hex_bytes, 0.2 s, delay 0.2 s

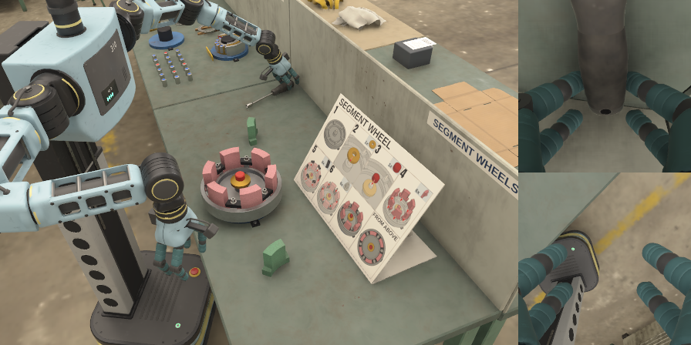R -201 715 571, 1 100 0, -39 0 -92, 58, tips 19 -37 131, 19 37 131, -19 36 131, -19 -36 131. L 59 889 1570, 37 89 25, -56 0 83, 25, tips 18 21 131, 19 -21 131, -19 -27 131, -19 27 131. Base. Camera 919, -5 65 76, 100 7 0

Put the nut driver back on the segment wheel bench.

8008008008008008007C2800800800800800800800800800800800800806802809800800800E7B7FF8E085E7DA69E8D8800800800800800800800800800
